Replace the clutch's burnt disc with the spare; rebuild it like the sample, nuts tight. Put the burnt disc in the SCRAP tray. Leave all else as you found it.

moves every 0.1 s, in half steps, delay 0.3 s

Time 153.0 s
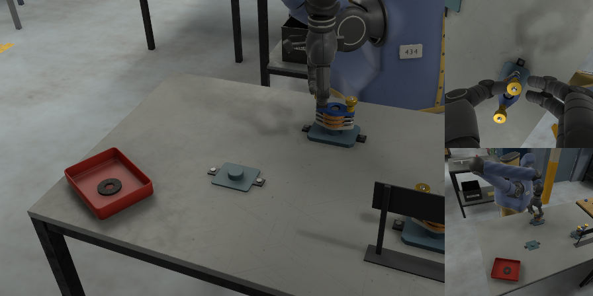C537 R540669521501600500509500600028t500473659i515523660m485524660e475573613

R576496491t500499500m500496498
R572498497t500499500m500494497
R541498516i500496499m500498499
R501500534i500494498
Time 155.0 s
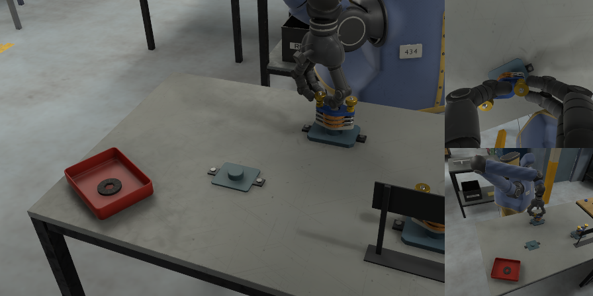C537 R544669518500600500443500582019t500479658i515520660m485521660e480569609

Rt500506495i500491496m500491496
Rt500512492i500486493m500486493
R503498501500506500500t500514492i500486493m500486493
R503496501500540500500t500514492i500486494m500486494
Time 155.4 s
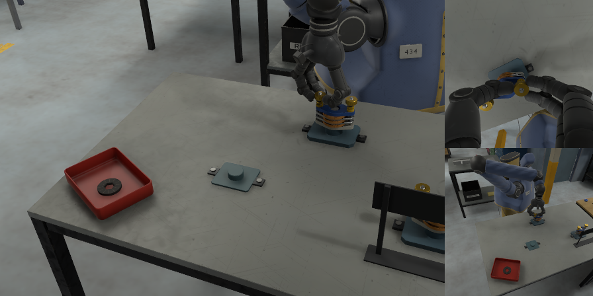C537 R544669518500600500443500582017t500481658i515520660m485520660e480569609

R500496500500574500500
R500496500500592500500
R501496502500596500500
R501496502500598500500
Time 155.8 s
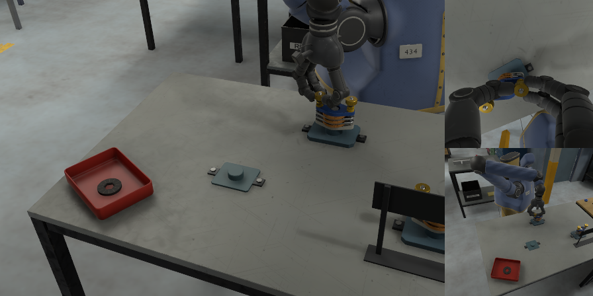C537 R544669518500600500460500592013t500482657i515517659m485518659e479570609

R501496502501598502500
R501496502501596502500t500513493i500488494m500488494
R501496502500596500500t500512493
R501496504500598500500
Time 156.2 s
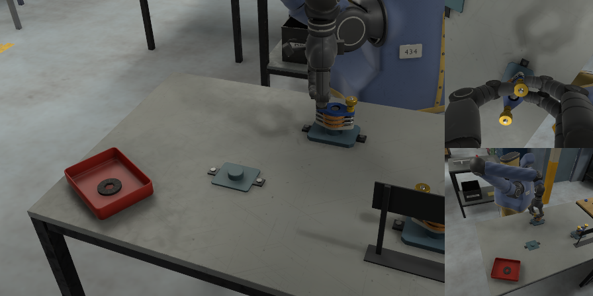C537 R543669518500600500527500596013t500482657i515517659m485518659e477572608

R501496504500596500500i500489495e511490511
R503496503501596502500t500512494e515482516
R503496503501592502500
R501496502500558500500
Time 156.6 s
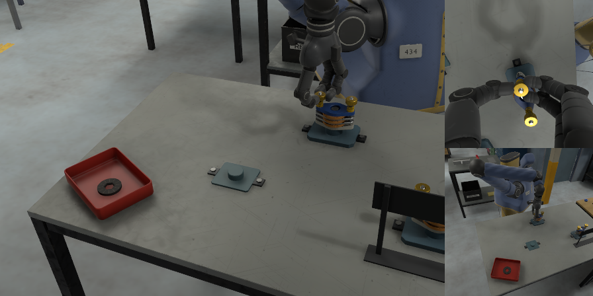C537 R543669519500600500578500563013t500482657i515517659m485518659e475574607

R503496501m500490495
hold
hold
Rt500506497i500495498m500495498
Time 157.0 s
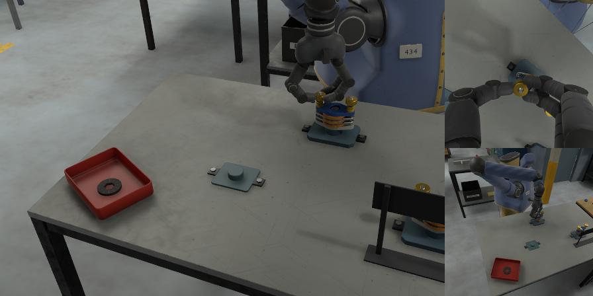C537 R543669519500600500600500508013t500481657i515517659m485517659e477572609

Rt500499500i500499500m500499500
Rt500499500i500501500m500501500
Rt500498500i500503500m500502500
Rt500497500i500504500m500504500
Rt500495501i500506500m500505500
Rt500495500i500506500
Rt500498500i500504500m500503500
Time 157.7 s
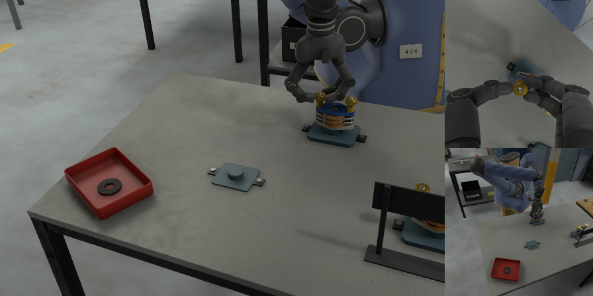C537 R543669519500600500600500508019t500478658i515520660m485520660e477572609

Ri500501500
hold
R501498502500482500500
R503498501500450500500
R504496500500426500500
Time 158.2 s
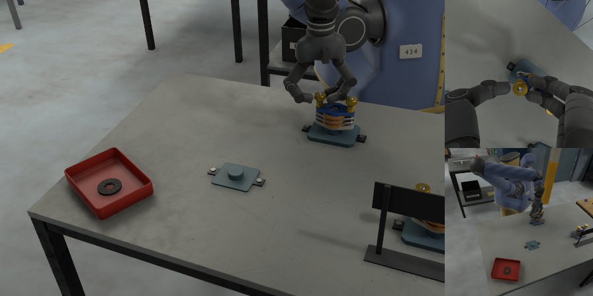C537 R543669519500600500600500508028t500474658i515525660m485524660e477572609

R504496500500418500500
R503496501500416500500
R503498501498418501500
R503498501497418499500
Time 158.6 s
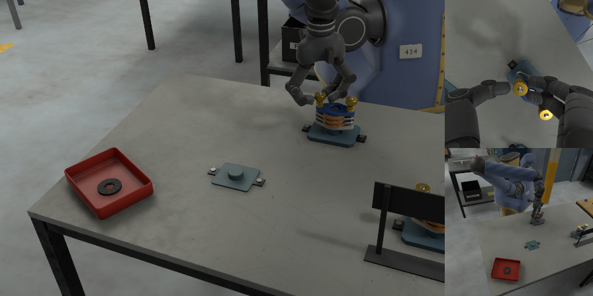C537 R543669518500600500589500546028t500474658i515525660m485524660e479570609

R503496501500418500500
R503496501500436500500
R504496500500468500500
hold
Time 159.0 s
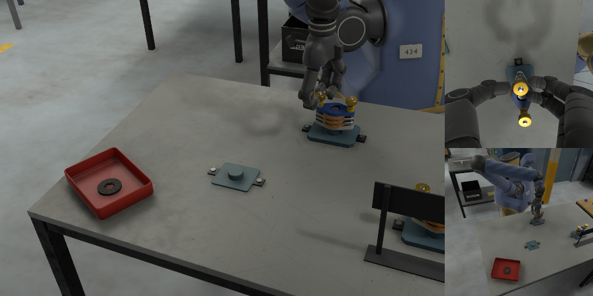C537 R544669518500600500554500584028t500474658i515525660m485524660e480569610

hold
R501498502498500501500
hold
hold
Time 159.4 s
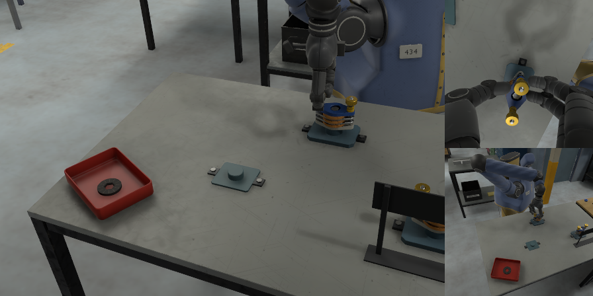C537 R544669518500600501527499596028t500474658i515525660m485524660e481568610

Rt500505500i500495500m500495500
hold
Ri500495500m500495500
Rt500503501i500501500m500495500
Ri500501500m500499500
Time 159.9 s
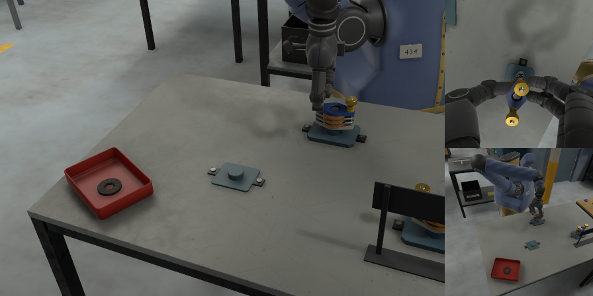C537 R544669518500600500527500596026t500475658i515524660m485523660e481568611

Rt500503500m500501500
Rt500501498i500496498m500497498
Rt500507495i500491496m500490496
Rt500510494i500488495m500488495
Rt500510494m500489495
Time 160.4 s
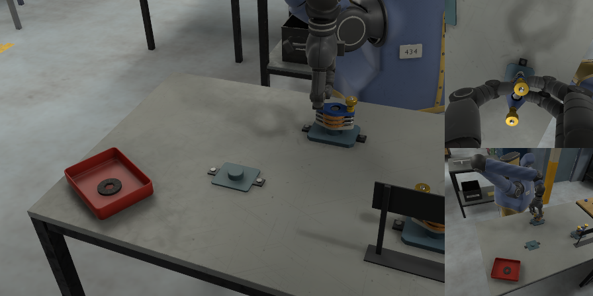C537 R544669518500600500527500596017t500481658i515522660m485520660e481568611

R501496502500518500500t500511493i500489495m500489494
R501496502500550500500t500513493i500488495m500488494
R501496502500574500500t500512493i500489495
R501496504500584500500
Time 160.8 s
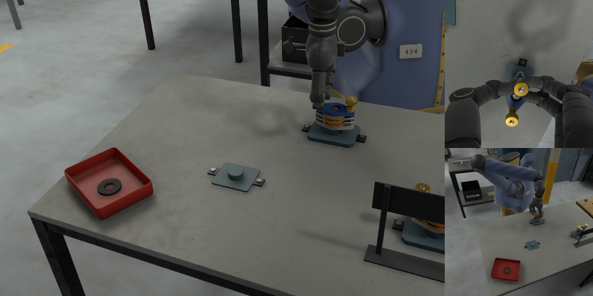C537 R544669518500600500531500595013t500482657i515519659m485517659e481568610

R501496504500584500500t500513492i500488494m500488494
R501496504500586500500
R501494504500586500500i500491495
R503494501502586499500t500512493i500493496
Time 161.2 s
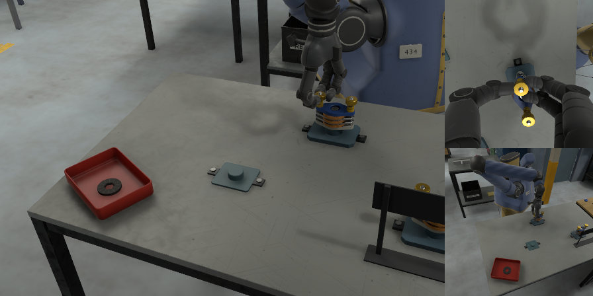C537 R543669518500600500577500564012t500482657i515518659m485517659e479570610

R504496500503568501500
R504496500501534502500
Ri500496498m500487494
Rt500511493
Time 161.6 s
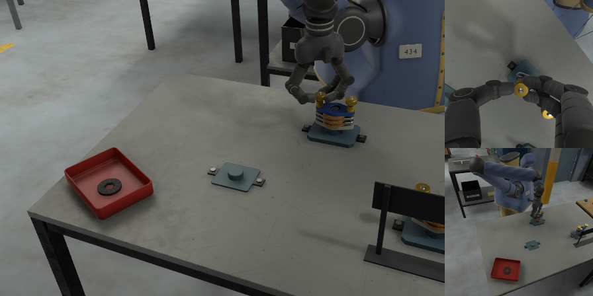C537 R543669519500600500599500513012t500482657i515515658m485518660e477572609

hold
Rt500506497i500499499m500493497
R503494497t500501500i500500499m500499500
R503492497t500499500i500502500m500501500
Rt500498500i500503500m500502500
R503484497500494500500t500497500i500503500m500503500
R504466499500478500500t500493501i500508500m500506500
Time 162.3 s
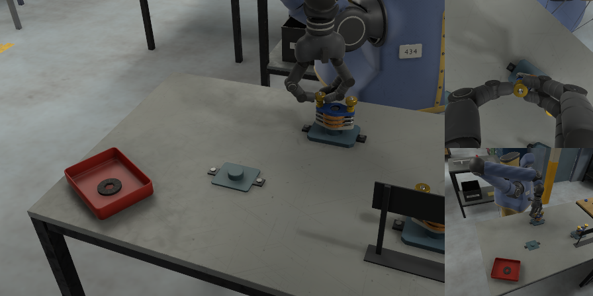C537 R543669519500600500600500509014t500481658i515515658m485519660e477572609

R511456496500452500500t500493500i500508500
R521460494500426500500t500496500i500507500
R530476490500408500500i500503501
R533488487500400500500
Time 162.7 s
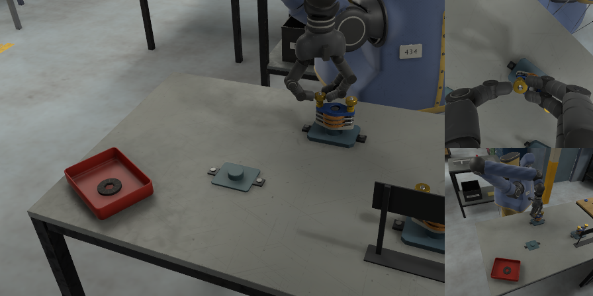C537 R543665519500600500598500520026t500475659i515522659m485524660e480568611

R536492483500396500500
R539494485498392501500
R540498486497392499500e507498469
R536500488499398498500e493510462
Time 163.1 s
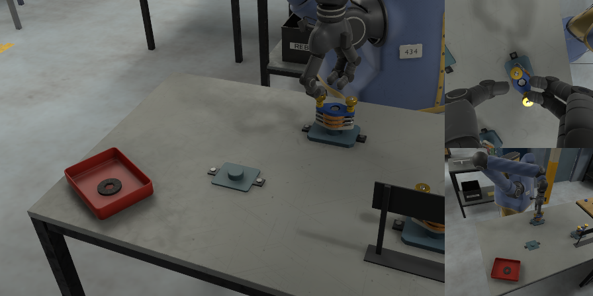C537 R550661516500600501564500577032t500472658i515527660m485526660e488562608

R531508486499402498500e483520453
R530516488497404499500e482524454
R525526492499418498500e485522463
R514536499500448500500e488518475
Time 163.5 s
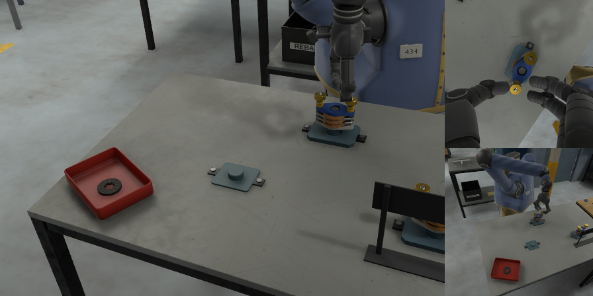C537 R557661513500600500501500600032t500472658i515527660m485526660e490561603

R505532502500476500500
hold
R501500502497498499500
hold
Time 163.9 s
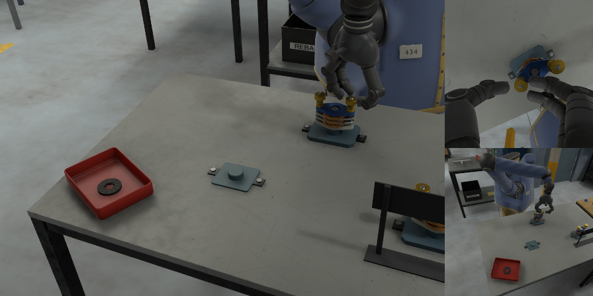C537 R561667510500600501447499585032t500472658i515527660m485526660e489564595

R501498504500500500500
Rt500509500i500493500m500492500
Rt500502500i500498500m500499500
Rt500507497i500496498m500495497
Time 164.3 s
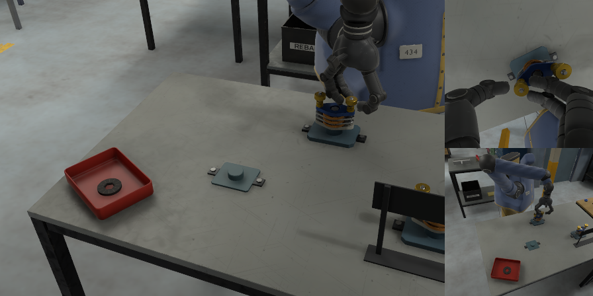C537 R561669510500600500443500582032t500472658i515527660m485526660e488565595

Rt500502500i500495500m500495500
Ri500496501m500496501
Rt500501501i500496501m500502501
Rt500503501i500501501
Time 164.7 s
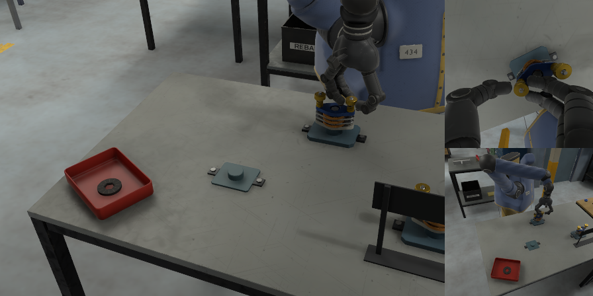C537 R561669510500600500443500582021t500478657i515522659m485521659e488565594

R503498501i500502500
Rt500503498i500496498m500495498
Rt500508495i500489495m500489496
Rt500509493i500487494m500488495
Rt500510494i500489495m500490496
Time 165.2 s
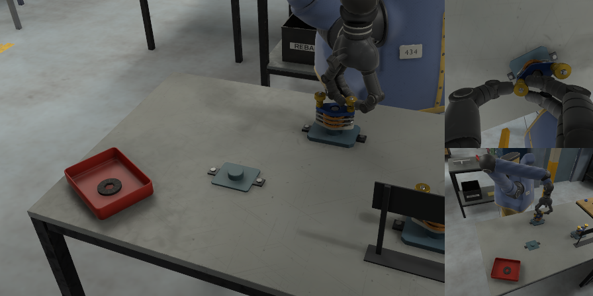C537 R561669510500600500443500582018t500481659i515521660m485522660e488565594

R503496501500518500500i500490496
R501496502500554500500t500510495
R500496500500582500500i500489495m500490496
R500496500500596500500
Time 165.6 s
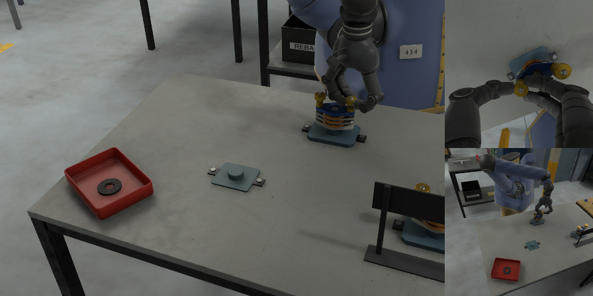C537 R561669510500600500443500582014t500482657i515518659m485518659e488565594

R501496502500596500500t500511494
R501496502501596502500t500512493i500488495m500489495
R501496502501596502500t500513492i500487494m500488494e485514489
R501496502500596500500
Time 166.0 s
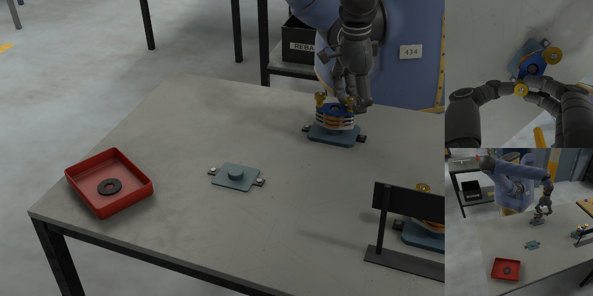C537 R561669510500600500491500600013t500482658i515518659m485518659e486566594

R499496503500596500500t500513493i500488494m500489495
R501496504501596502500
R501496504501596502500
R501496504500596500500t500512493m500490495
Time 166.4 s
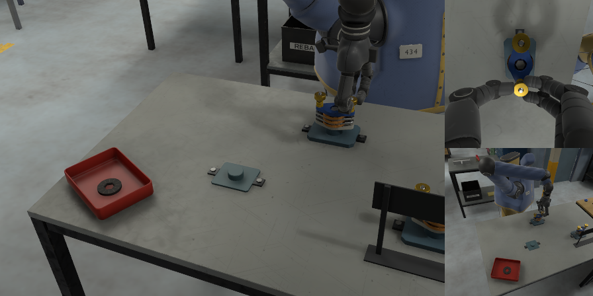C537 R560669510500600500564500577013t500482657i515517660m485518659e483569592

R501496504500578500500
R503496501500544500500t500511494i500490495m500491496
R503496501
hold
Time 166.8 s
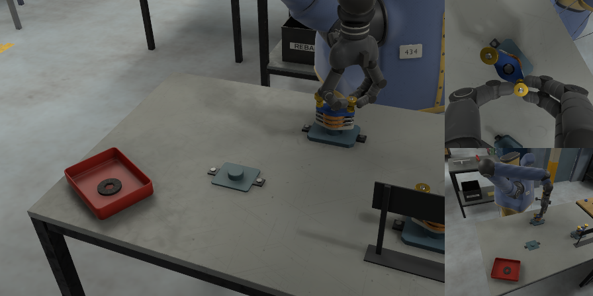C537 R560669511500600500596500527013t500482658i515517660m485518659e482570591

hold
Rt500506497i500494498m500495498
Rt500501500i500499500m500499500
Rt500499500i500501500m500501500
Rt500498500i500503500m500502500
Rt500497499i500504499m500504499
Rt500495500i500506499m500505499
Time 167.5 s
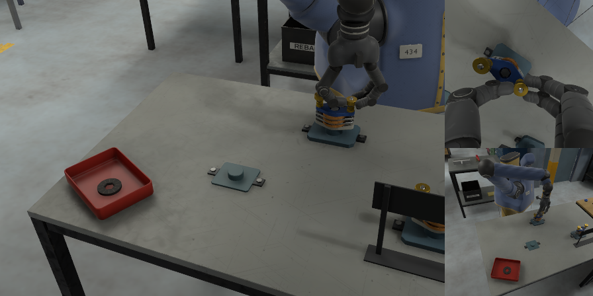C537 R560669511500600500600500507015t500480658i515518660m485518660e482571591

Rt500495500i500505500m500504500
Rt500497501
hold
hold
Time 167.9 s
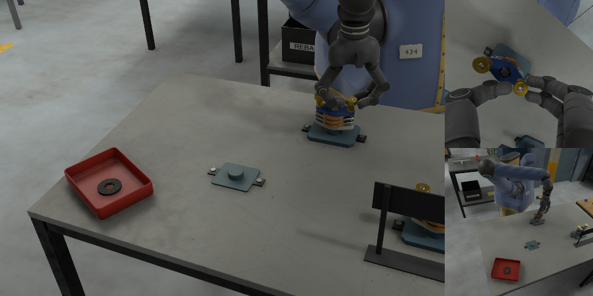C537 R560669511500600500600500508026t500475658i515524660m485523659e482571591

R503498501500484500500i500499500
R503498501500452500500e497504497
R503496501500428500500
R503496501500418500500
R503496501498418501500
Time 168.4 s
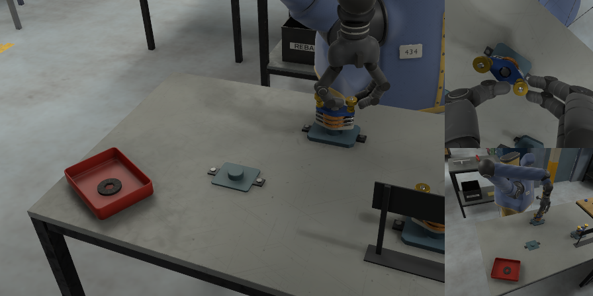C537 R560669511500600500599500512028t500474659i515525660m485524660e482571591

R503498501498418501500i500501500
R503498503498418501500
R503498501500418500500
R503498501500432500500e497502499
